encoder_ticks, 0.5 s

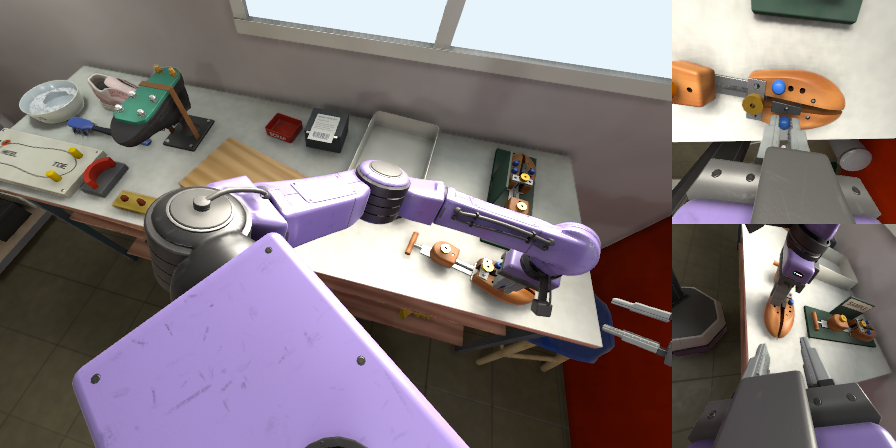R joints 84 48 69 61 135 85 7, 570 -236 136, -8 83 -56, 72 44 54, 45. L joints 65 -1 99 62 -83 -104 115, 514 -69 58, 0 0 -100, 36 -93 0, 15. Torso joints 824. Base. Head 48 61. Camera 92 49 701, 32 36 -88, 75 -66 0
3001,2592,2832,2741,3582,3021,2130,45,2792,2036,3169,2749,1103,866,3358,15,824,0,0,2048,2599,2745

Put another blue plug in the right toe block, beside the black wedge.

3001,2591,2832,2739,3582,3022,2128,45,2782,2034,3176,2745,1092,867,3354,0,824,0,0,2048,2598,2745
